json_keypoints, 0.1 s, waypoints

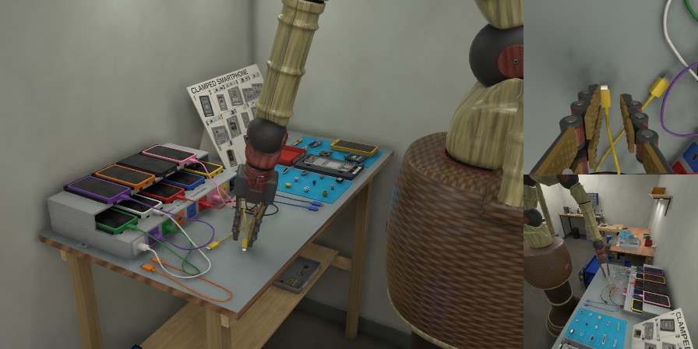R 518 95 43, 26 -7 -96, 86 46 20, 22. Base. Camera -38 993 662, 45 -80 -40, -87 -50 1
{"arm": {"points": [487.0, 103.8, 158.9, 499.7, 85.8, 39.2, 535.6, 105.1, 47.3]}, "base": [0.0, 0.0, 0.000]}

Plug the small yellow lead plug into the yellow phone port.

{"arm": {"points": [497.2, 103.4, 159.9, 503.9, 82.3, 40.1, 539.9, 102.4, 45.8]}, "base": [-0.3, 0.0, 0.000]}
